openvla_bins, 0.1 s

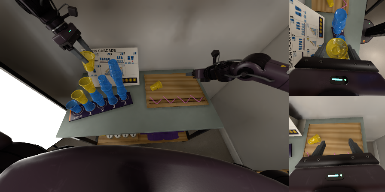R 308 -137 595, -11 -18 98, 99 -11 9, 77. L -276 -195 467, 36 51 78, 5 83 -56, 68. Base. Camera 1420, 0 -56 -83

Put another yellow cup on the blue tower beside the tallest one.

128 128 128 128 128 128 180 133 126 129 128 132 125 157 128 128 128
